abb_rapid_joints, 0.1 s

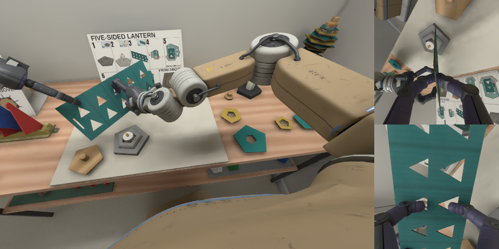R joints 88 12 -101 104 -19 -54 -69, 510 70 148, 76 53 -38, -30 -22 -93, 36, tips 0 -27 130, 0 26 130. L joints 115 36 -101 78 -69 43 4, 462 180 208, -2 -57 -82, 76 53 -38, 0, tips 0 6 145, 0 -6 146. Torso joints 472. Base. Head -20 54. Camera 93 -24 482, 55 -20 -81, -34 -94 0
T_ROB_R: MoveAbsJ [88.1,11.8,-101.3,104.0,-18.7,-54.4,-69.2], vmax, fine, tool0;
T_ROB_R: g_MoveTo 36.3;
T_ROB_R: Set_thumb [0.0,-26.7,130.0];
T_ROB_R: Set_index [0.0,26.2,130.5];
T_ROB_L: MoveAbsJ [115.0,35.8,-100.8,78.1,-69.2,42.7,4.3], vmax, fine, tool0;
T_ROB_L: g_MoveTo 0.0;
T_ROB_L: Set_thumb [0.0,5.8,144.8];
T_ROB_L: Set_index [0.0,-5.7,145.7];
Set_torso [472.5];
Set_base [0.0,0.0,0.0];
Set_head [-19.9,54.0];

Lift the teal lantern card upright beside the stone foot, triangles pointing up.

T_ROB_R: MoveAbsJ [88.2,12.7,-100.7,106.0,-19.8,-55.5,-68.5], vmax, fine, tool0;
T_ROB_R: g_MoveTo 36.0;
T_ROB_R: Set_thumb [0.0,-26.9,130.1];
T_ROB_R: Set_index [0.0,26.0,130.4];
T_ROB_L: Set_thumb [0.0,-21.0,126.4];
T_ROB_L: Set_index [0.0,34.2,115.0];
Set_base [0.2,0.0,0.0];
